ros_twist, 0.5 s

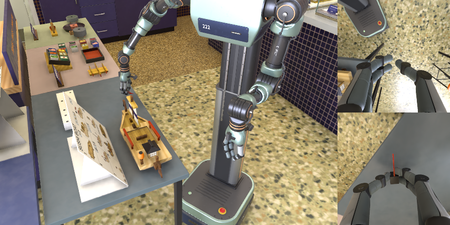R 90 -643 44, 3 0 -100, 97 25 3, 9, tips 0 -14 145, 12 7 146, -12 16 146. L 380 215 194, 0 0 -100, 45 89 0, 5, tips 0 12 146, 12 -10 146, -12 -11 146. Base. Camera 1190 508 1024, -64 -48 -59, -59 81 -2

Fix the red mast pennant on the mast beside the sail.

right_twist: {linear: {x: 0.070, y: 0.172, z: 0.085}, angular: {x: 0.02, y: 0.00, z: -0.32}}
right_gripper: {position: 0.000}
right_thumb: {thumb_x: 0.000, thumb_y: 0.000, thumb_z: 0.000}
right_index: {index_x: 0.000, index_y: 0.000, index_z: 0.000}
right_middle: {middle_x: 0.000, middle_y: 0.000, middle_z: 0.000}
left_twist: {linear: {x: -0.001, y: 0.000, z: 0.000}, angular: {x: 0.00, y: 0.00, z: 0.00}}
left_gripper: {position: 0.005}
left_thumb: {thumb_x: 0.000, thumb_y: 0.000, thumb_z: 0.000}
left_index: {index_x: 0.000, index_y: 0.000, index_z: 0.000}
left_middle: {middle_x: 0.000, middle_y: 0.000, middle_z: 0.000}
cmd_vel: {linear: {x: 0.000, y: 0.000}, angular: {z: 0.000}}
